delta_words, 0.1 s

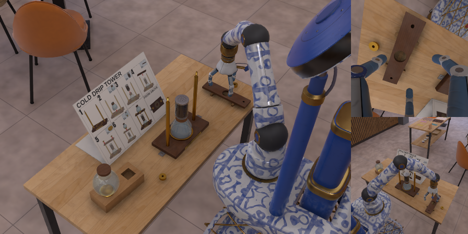R 244 1337 1515, 1 100 -1, -68 0 -74, 108, tips 0 -62 146, 54 31 147, -54 31 147. Base. Camera 1435, 1 71 70, 100 -1 0

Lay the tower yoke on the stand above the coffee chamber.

R right 5 down 22 away 12 ccw 3 open 1t500500500i500500500m500501500 B500500500
